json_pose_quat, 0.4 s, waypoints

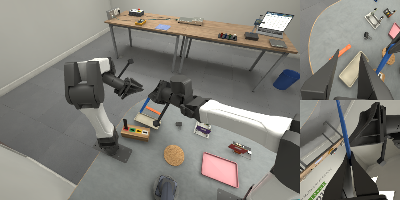R 300 195 193, 45 83 -32, -60 55 58, 5. L 356 271 178, 26 -77 -58, -82 -49 28, 40. Camera -88 31 643, 61 26 -75, 39 -92 0
{"right": {"position": [0.300, 0.195, 0.193], "rotation": [0.376, -0.165, 0.797, 0.444], "gripper": 0.005}, "left": {"position": [0.356, 0.271, 0.178], "rotation": [0.329, 0.802, -0.383, 0.320], "gripper": 0.040}}

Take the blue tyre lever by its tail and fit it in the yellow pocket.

{"right": {"position": [0.246, 0.201, 0.183], "rotation": [0.386, -0.380, 0.698, 0.468], "gripper": 0.000}}
